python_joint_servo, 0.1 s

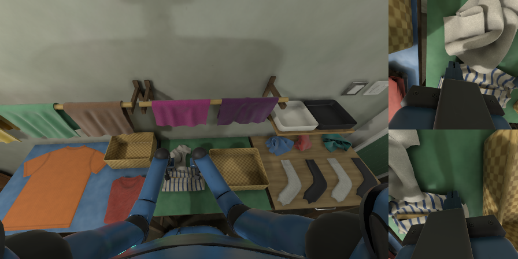R joints -23 10 78 -3 -82 24, 492 -49 811, 13 0 -99, -1 -100 0, 2. L joints -12 7 82 -1 -82 12, 499 134 810, 13 0 -99, -1 -100 0, 2. Torso joints 765. Base. Head -3 52. Camera 106 -4 1684, 62 -3 -78, -5 -100 0
right.servo_j([-0.410, 0.182, 1.359, -0.049, -1.425, 0.422])
right.gripper.move(0.002)
left.servo_j([-0.205, 0.123, 1.433, -0.025, -1.428, 0.201])
left.gripper.move(0.002)
torso.move(0.765)
base.move(0.000, 0.000, 0.000)
head.move(-0.053, 0.900)

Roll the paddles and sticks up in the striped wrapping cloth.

right.servo_j([-0.429, 0.135, 1.438, -0.067, -1.427, 0.441])
right.gripper.move(0.005)
left.servo_j([-0.214, 0.078, 1.510, -0.031, -1.435, 0.210])
left.gripper.move(0.004)
